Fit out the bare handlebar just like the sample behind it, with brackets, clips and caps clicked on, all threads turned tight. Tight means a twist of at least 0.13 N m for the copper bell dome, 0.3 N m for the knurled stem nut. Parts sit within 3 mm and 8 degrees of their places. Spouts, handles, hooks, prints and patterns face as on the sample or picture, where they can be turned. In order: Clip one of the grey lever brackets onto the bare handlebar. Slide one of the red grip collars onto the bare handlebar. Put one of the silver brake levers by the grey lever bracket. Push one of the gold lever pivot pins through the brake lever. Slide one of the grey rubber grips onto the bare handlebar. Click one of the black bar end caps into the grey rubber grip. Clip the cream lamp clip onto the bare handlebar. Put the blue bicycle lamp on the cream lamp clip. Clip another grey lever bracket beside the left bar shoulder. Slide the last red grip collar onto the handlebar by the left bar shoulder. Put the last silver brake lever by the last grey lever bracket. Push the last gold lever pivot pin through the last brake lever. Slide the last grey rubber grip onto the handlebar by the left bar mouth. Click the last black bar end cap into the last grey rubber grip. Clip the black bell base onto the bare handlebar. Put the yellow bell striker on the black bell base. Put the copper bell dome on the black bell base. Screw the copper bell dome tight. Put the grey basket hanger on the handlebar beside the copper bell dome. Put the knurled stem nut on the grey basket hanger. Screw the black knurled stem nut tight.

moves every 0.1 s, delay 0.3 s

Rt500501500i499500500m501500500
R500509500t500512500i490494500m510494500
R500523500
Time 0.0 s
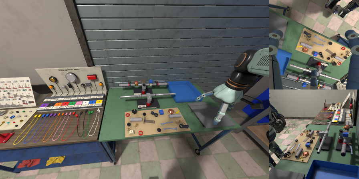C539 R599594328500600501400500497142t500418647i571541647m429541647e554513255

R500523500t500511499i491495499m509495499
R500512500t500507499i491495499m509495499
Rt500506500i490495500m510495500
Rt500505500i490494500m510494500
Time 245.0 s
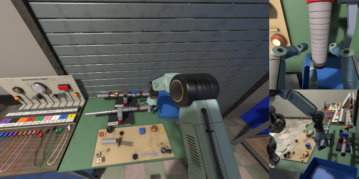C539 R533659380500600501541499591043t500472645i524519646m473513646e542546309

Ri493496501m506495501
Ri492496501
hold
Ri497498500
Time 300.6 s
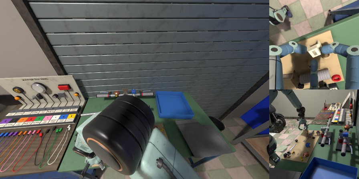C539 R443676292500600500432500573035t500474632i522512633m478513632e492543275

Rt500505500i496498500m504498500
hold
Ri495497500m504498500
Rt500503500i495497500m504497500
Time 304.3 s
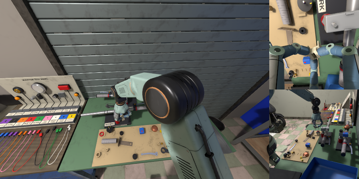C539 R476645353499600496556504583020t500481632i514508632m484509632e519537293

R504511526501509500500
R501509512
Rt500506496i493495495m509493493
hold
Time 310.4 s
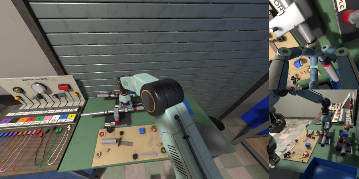C539 R480647375500600499578500563000t500492633i506503635m493503634e518550305

R500512499500500500500t500503498
Rt500508495i489494492m511494492
Rt500512492i483491486m517491486
Rt500514490i481490483m519490483
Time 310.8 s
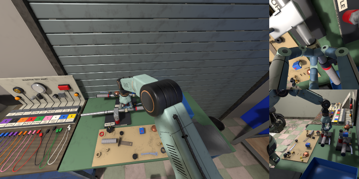C539 R480650376500600500578500563000t500492633i506502633m494503633e517552306

R500510499t500513491i481490484m519490484
R500509499
R500504499
R500499499
R500498499
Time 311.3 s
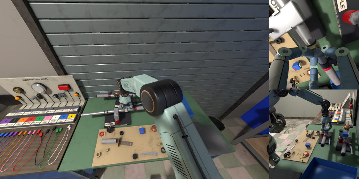C539 R480650376500600501578500563000t500493631i506502632m495503632e518551306

Rt500510494i485492489m514492489
Rt500505497i491496494m509496494
Rt500501499i496498498m503499498
R500499500i497498497
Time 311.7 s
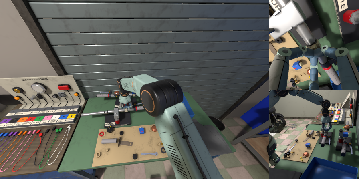C539 R480650375500600500578500563000t500493632i505502633m495502632e518551306

R500492500t500497499i501500498m499501498
R500485500t500491500i508504499m492505499
R500482500t500487501i512507499m488507500
R500483500t500490500i511507500
R499490500m493504500
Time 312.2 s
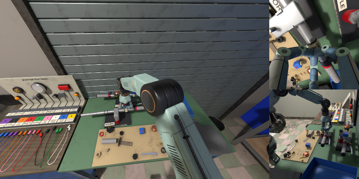C539 R480647375500600500578500563001t500490632i507503633m493504633e518551305

R500497500i503502500m497502500
R500500500i500501500m499501500
hold
R502501498500501500500t500494500i505503500m495503500
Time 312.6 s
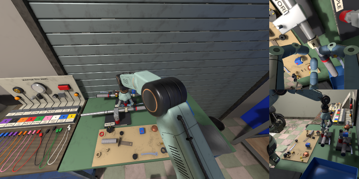C539 R480642375500600500578500563025t500479632i518510633m482510633e519548304

R511508488500504500500t500487503i515509507m485509507
R522516476500508500500t500485508i515509508m485508508
R530522467500514500500t500489508
R535525462500519500500t500494505
R536526460500521500500m499501501
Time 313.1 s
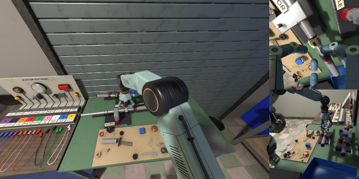C539 R482643373500600500579500561037t500473633i523513634m477513634e520546302

R537526460500522500500t500498500
R537527460500521499500t500500499
R535527462499518499500
R526526471499512500500t500499500
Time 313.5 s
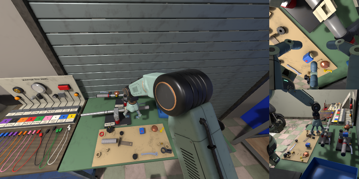C539 R494652360500600500591500542060t500462641i533519640m466519641e527537296

R517524481500507500500t500499501
R508515490500503499500
hold
hold
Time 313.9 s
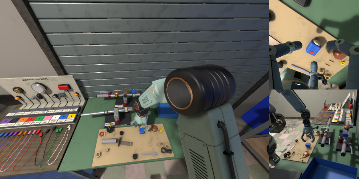C539 R510665342500600500599500513061t500462640i534520640m466519641e532533294

hold
hold
R502511499500500501500
R503521499
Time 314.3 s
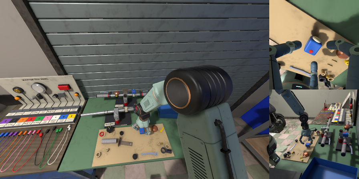C539 R513669340500600500599500510062t500461641i534520640m466519641e532534295

R502522499
R500516500
R500509499
hold
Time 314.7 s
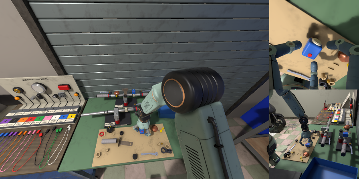C539 R513675339500600500599500510062t500461641i534520640m466519641e531537298

hold
hold
Rt500502498i495497493m505497493
Rt500511493i490494492m510494492
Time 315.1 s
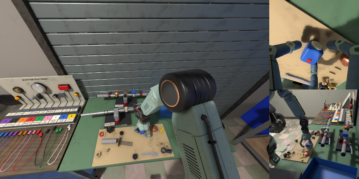C539 R513678339500600500599500510062t500461641i534520640m466519641e530539300

Rt500512492i490494493m510494493
Ri492495497m508495497
Rt500504499i499499499m500500499
Rt500503502i491495495m508495495
Rt500509499i484491490m516491490
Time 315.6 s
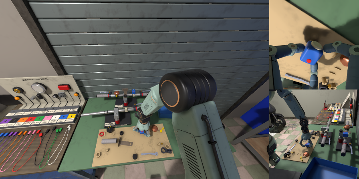C539 R513678339500600500599500510044t500470635i526515634m474515634e530539300

Rt500512497i482489489m519489489
Ri485491492m516492492
R500496500i485492492m514493493
R500492500i486493493
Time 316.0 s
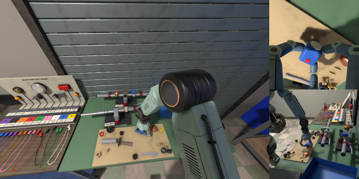C539 R513678339500600500599500510041t500469638i524514632m476513632e530539300

R500487500t500512495m513493494
R500485500
R500489500t500511495i487493493m512493494
Ri487493494
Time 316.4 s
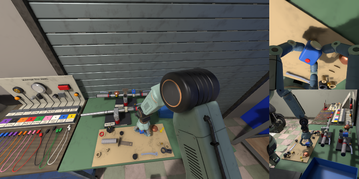C539 R513676339500600500599500510041t500469638i524513632m476513632e531538299

hold
R500500501
hold
hold
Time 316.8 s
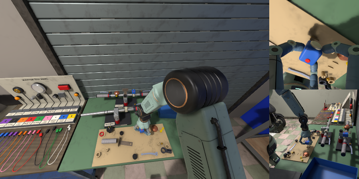C539 R513672339500600500599500510041t500469638i524514632m476513633e532536297

R497485503
R492471509i488493494m511493495
R483466519500499500500
R475470529
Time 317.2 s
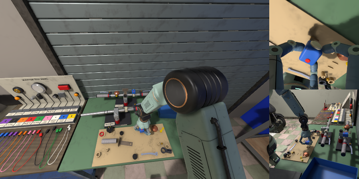C539 R513672339500600500599500510041t500469638i524514632m476513633e532536297

R469471536500499500500
R468472537500499500500
R468472536500499500500
R468472536501498500500
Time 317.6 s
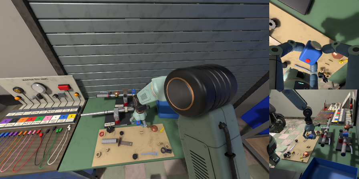C539 R505658349500600500599500511041t500469638i524514632m476513633e531533293

R469474536t500512494i489493495m511494495
R470477535
R477490526
R485502517
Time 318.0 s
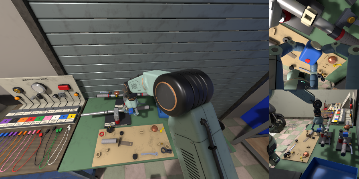C539 R493647363500600500599500513041t500469638i524514632m476513633e526538297

R493504509
R498501503
R500500500501499501500
hold
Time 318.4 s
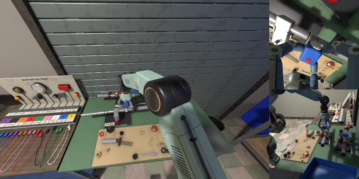C539 R482642374500600500599500514041t500470638i524514633m476514633e520546303

hold
R500505499502500504500
R499510499505500508500t500512494m510493496
R500509499504500506500
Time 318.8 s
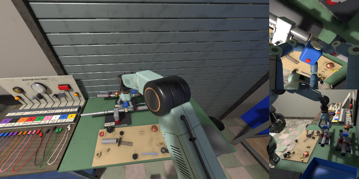C539 R482642375499600501599501515041t500470638i524514633m476514633e520547303

R501506499
R502503499
R503501498
R501501499498500497500
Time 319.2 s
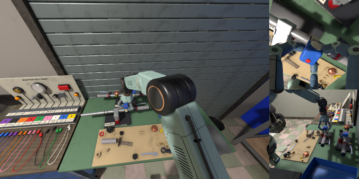C539 R481645375492599506599507515041t500470637i524514633m475514633e522544302

R499502501496500495500t500513494i489492495m511492495
R499503502496500496500
R499504501
R499506500500500499500t500514493i488491495m512491494
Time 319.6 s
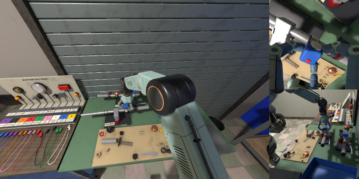C539 R482646374493600505599506515041t500470637i524514633m476514634e522544302

R500508500m513491494
Ri488491494m513491493
Ri487490494m514490493
Rt500515493i486490493m514490492
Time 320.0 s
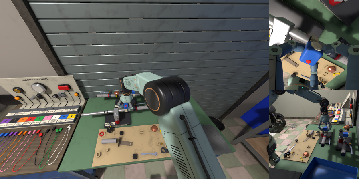C539 R482647375497600502599503515041t500470636i524514633m475514634e520547304

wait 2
R500507500m514490493
R500510500
R500512500
R500514500
Rt500511498i484490490m517490489
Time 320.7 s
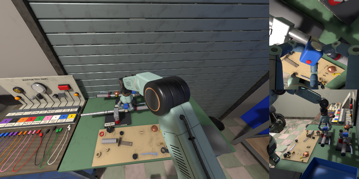C539 R482647375497600502599503515041t500471636i524514632m476514633e520547304

hold
hold
R499503500m516491491
R499498500
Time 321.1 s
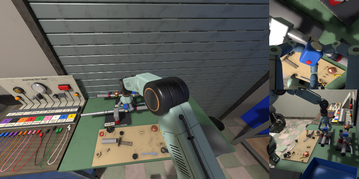C539 R482649375496600503599503515041t500470635i524514632m476514633e520548305

R500497500
R500498500
hold
hold
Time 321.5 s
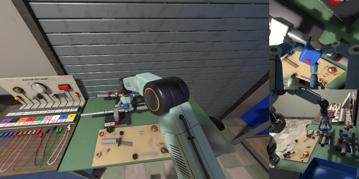C539 R482648375497600502599503515041t500469637i524513632m476513632e520548304

Rt500509499i487493493m512493494
Rt500504499i495498498m504498498
Rt500499499i501500500m499500500
Rt500497499i503502500m497502500
Rt500495499i505502502m496502501
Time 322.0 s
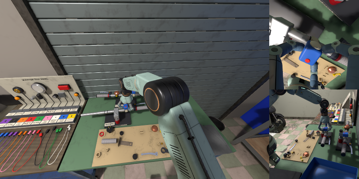C539 R482648375497600502599503515041t500469638i524513632m477513632e520548304

Rt500494500i507504506m493504505
Rt500497500i504503504m495503504
Rt500501499m497502503
R500499500
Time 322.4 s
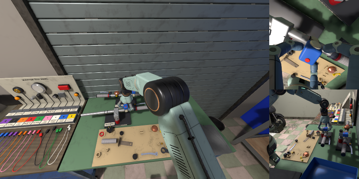C539 R482648375497600502599503515047t500465638i527515633m474515632e520548304

R500491500t500502499
R500483500
R500480500
R500482500
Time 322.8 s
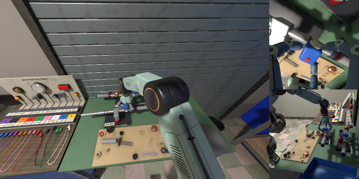C539 R482648375497600502599503515055t500464637i531518637m469518637e520548304

R500489500
R500496500
hold
hold
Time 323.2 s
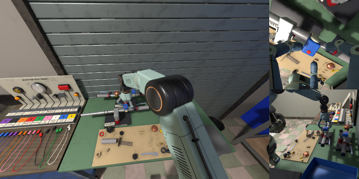C539 R482640375497600502599503515055t500465637i531518637m469518637e521545302

Rt500498501i501501501m499501501
Rt500488507i510506507m490506507
Rt500471511i525515511m475515511
Rt500464509i531518509m469518509
Rt500469503i527516503m473516503
Ri519511499m482511499
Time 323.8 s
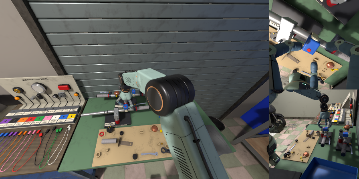C539 R482639375497600502599503515061t500461639i533519639m467519639e521544302

Rt500490498
Rt500495499
Ri501500500
hold
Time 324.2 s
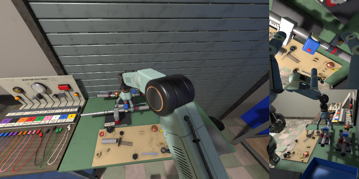C539 R482639375497600502599503515133t500425648i564537648m436537648e521545302

R498500499500499500500t500513500i489494500m510494500
R495500499500498500500i489494500
R493499499500497500500t500511500i491495500m509494500
R492499498500496500500t500507499i491495499m509495499
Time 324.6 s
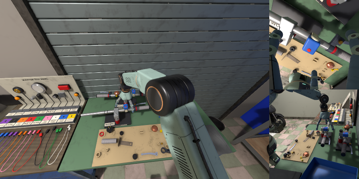C539 R482639375497600502599503515142t500418646i571541647m429541647e521545302

R492499498500495499500t500505500i491494500m509494500
R491500498500494499500t500505500i491494500m510494500
R490500498500494500500t500506500i490494500m510494500
R490500498500493500500t500507500i490494500m510494500
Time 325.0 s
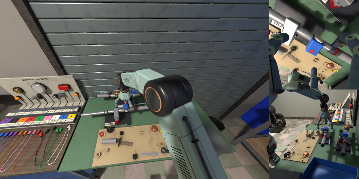C539 R479639374497600502598503519120t500432647i559534647m441534647e520545301

R491499498500493500500t500508500i490495500m510494500
R491499498499492499500t500508500i490494500m510494500
R491500498499492499500t500508500i490494500m510494500
R491500498500493500500t500508500i496498500m504498500
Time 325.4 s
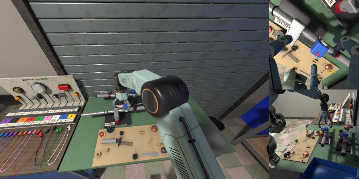C539 R475639373498600502596502528096t500440647i547527647m453527647e518546301

R491499498500493500500t500508500i495498500m504498500
R491499498500492500500t500511500
R491500498500492499500t500504499i492495498m508495498
R491500498500493499500t500504500i499499500m501499500
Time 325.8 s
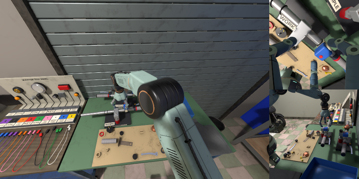C539 R472638372499600501593501538075t500448647i537521647m463521647e516548302

R491500498500493500500t500506499i493496498m507496498
R490499498500493500500t500514497i486492496m514492496
R491499498499493500500t500502500i502501500m498502500
R492500498499494500500i507504502
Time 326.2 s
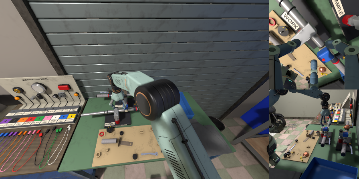C539 R467638371500600501587500549060t500457646i531518646m469518646e513549302

R492500499500495500500m490506503
R492499499500496500500
R493500498500497499500
R494500498500497499500
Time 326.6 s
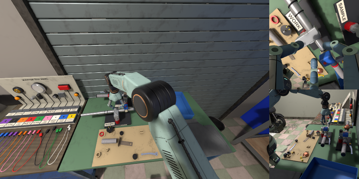C539 R463638370500600500582501558053t500464646i529517646m471517645e511551302

R496499499500498500500
hold
hold
hold
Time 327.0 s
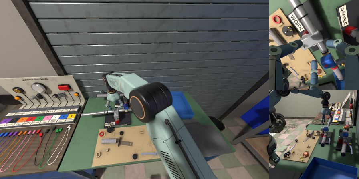C539 R460638370501600500578500562062t500462646i534520647m466520647e509552302

R499513501
R498526502
R499534502
R500532501
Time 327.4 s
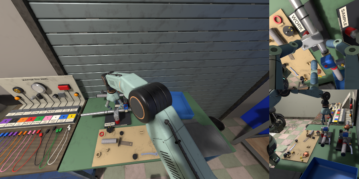C539 R460637370500600500578500563062t500462646i534520647m466520647e509552302

R500527500
R500520500
R500511500
hold
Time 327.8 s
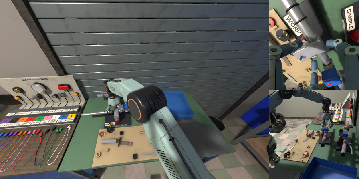C539 R460652370500600500578500563062t500462646i534520647m466520647e507557304

R500500500
hold
Rt500504501i495497500m505497500
hold
Rt500505500
Rt500506500i495497500m505497500
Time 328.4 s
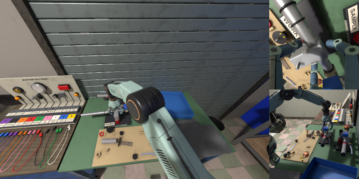C539 R459656370500600500578500563062t500462646i534520647m466520647e507560305

Rt500506500i495497500m505497500
Rt500506500i495497500m505497500
Rt500506500i500500499m505497500
Rt500502499i497498499m502499499
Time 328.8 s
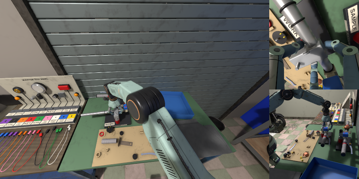C539 R459656370500600500578500563050t500467647i529517647m471517647e507560305

Rt500513494i482490492m516490492
Rt500522489i470483484m527484484
Rt500526487i466481480m532481480
Rt500528486i465479478m534480478
Rt500530484i462478474m537478474
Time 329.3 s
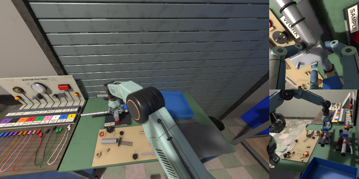C539 R459656370500600500578500563042t500472647i527516647m476515647e507560305

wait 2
R507499501
R513498502500501500500
R518498503500502500500i462480475m536480475
R522498503500502499500
